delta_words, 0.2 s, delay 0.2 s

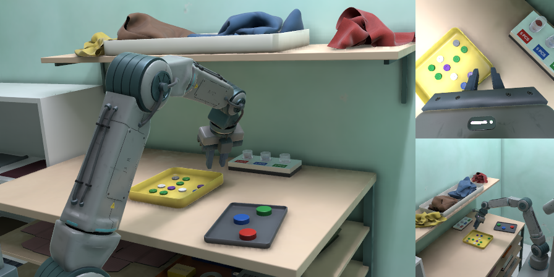R -2 383 1279, -18 86 47, 94 1 34, 28. Base. Camera 451, -2 24 97, 100 6 0

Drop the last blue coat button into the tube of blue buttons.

R left 49 down 15 near 44 ccw 16 B500500500
